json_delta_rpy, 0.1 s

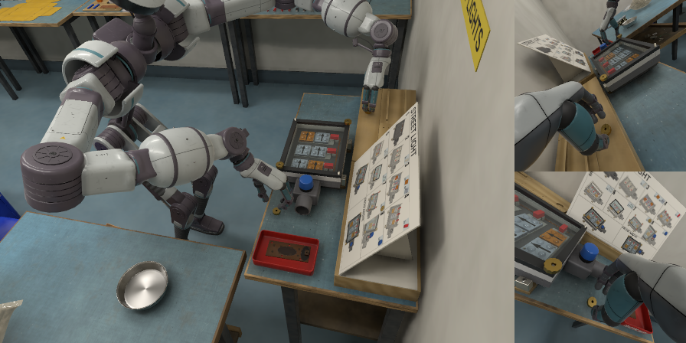R 646 -233 865, -2 -2 -100, 100 -1 -2, 34, tips 22 31 153, 34 85 155, 9 86 155. L 832 300 894, 0 0 -100, -13 99 0, 34, tips 21 -31 153, 33 -85 155, 9 -85 154. Base. Camera 995 -907 1769, -35 61 -71, 91 39 -12

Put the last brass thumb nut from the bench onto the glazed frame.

{"right": {"position": {"x": -0.5, "y": -0.6, "z": -6.1}, "rotation": {"roll": -0.1, "pitch": 0.2, "yaw": 1.4}}, "left": {"grip": 0.28}}
